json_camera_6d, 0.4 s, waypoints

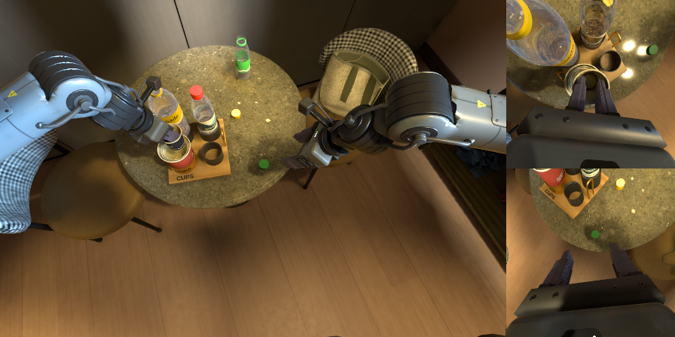R 102 -46 576, -44 9 90, 48 -82 31, 69. L -226 -93 628, 17 10 98, 83 52 -20, 21. Base. Camera 1540, 0 -36 -93
{"right": {"position": [0.102, -0.046, 0.576], "rotation": [-0.764, -0.563, -0.316, 0.476, -0.822, 0.314], "gripper": 0.069}, "left": {"position": [-0.226, -0.093, 0.628], "rotation": [0.534, -0.845, -0.005, 0.827, 0.524, -0.204], "gripper": 0.021}, "base": [0.000, 0.000, 0.000]}

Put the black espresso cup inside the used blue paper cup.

{"right": {"position": [0.102, -0.046, 0.575], "rotation": [-0.764, -0.563, -0.315, 0.476, -0.821, 0.315], "gripper": 0.069}, "left": {"position": [-0.241, -0.089, 0.632], "rotation": [0.535, -0.845, -0.003, 0.827, 0.524, -0.203], "gripper": 0.023}, "base": [0.000, 0.000, 0.000]}
